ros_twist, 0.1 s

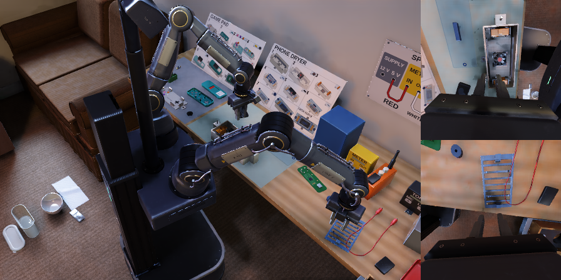R 428 -561 888, -1 0 -100, 41 -91 -1, 30. L 400 35 937, 0 0 -100, -100 -5 0, 21. Base. Camera -296 -962 2010, 34 62 -71, 88 -48 0

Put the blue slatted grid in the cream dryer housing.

right_twist: {linear: {x: 0.028, y: -0.064, z: -0.133}, angular: {x: 0.03, y: -0.02, z: -0.05}}
right_gripper: {position: 0.030}
left_twist: {linear: {x: 0.026, y: 0.227, z: 0.030}, angular: {x: -0.01, y: 0.01, z: -0.29}}
left_gripper: {position: 0.021}
cmd_vel: {linear: {x: 0.000, y: 0.000}, angular: {z: 0.00}}
